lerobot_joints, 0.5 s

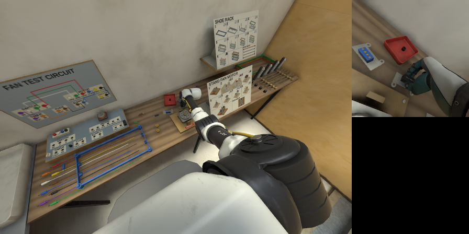R joints 34 18 46 25 -46 -17, 585 -398 825, 0 0 -100, 100 0 0, 14, tips 15 32 124, 24 60 126, 6 61 125, -10 40 63, -21 40 57. Torso joints 459. Base. Head -29 55. Camera 54 -37 1553, 50 -28 -82, -49 -87 0
{"j1.pos": 33.5, "j2.pos": 17.7, "j3.pos": 46.1, "j4.pos": 25.1, "j5.pos": -45.5, "j6.pos": -17.1, "grip.pos": 15, "thumb_x.pos": 14.8, "thumb_y.pos": 31.8, "thumb_z.pos": 123.9, "index_x.pos": 23.9, "index_y.pos": 60.2, "index_z.pos": 125.9, "middle_x.pos": 6.3, "middle_y.pos": 61.4, "middle_z.pos": 124.7, "ring_x.pos": -10.0, "ring_y.pos": 40.4, "ring_z.pos": 63.3, "little_x.pos": -21.3, "little_y.pos": 39.7, "little_z.pos": 56.8, "t1.pos": 458.6, "forward.pos": 0.0, "left.pos": 0.0, "turn_left.pos": 0.0, "pan.pos": -29.1, "tilt.pos": 54.9}

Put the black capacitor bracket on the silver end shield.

{"j1.pos": 30.9, "j2.pos": 18.9, "j3.pos": 55.9, "j4.pos": 23.9, "j5.pos": -52.2, "j6.pos": -13.2, "grip.pos": 0, "thumb_x.pos": 17.8, "thumb_y.pos": 51.9, "thumb_z.pos": 116.2, "index_x.pos": 21.9, "index_y.pos": 48.2, "index_z.pos": 121.9, "middle_x.pos": 6.0, "middle_y.pos": 52.8, "middle_z.pos": 120.9, "ring_x.pos": -10.0, "ring_y.pos": 40.4, "ring_z.pos": 58.8, "little_x.pos": -20.9, "little_y.pos": 40.4, "little_z.pos": 53.0, "t1.pos": 458.6, "forward.pos": 0.0, "left.pos": 0.0, "turn_left.pos": 0.0, "pan.pos": -29.1, "tilt.pos": 54.9}
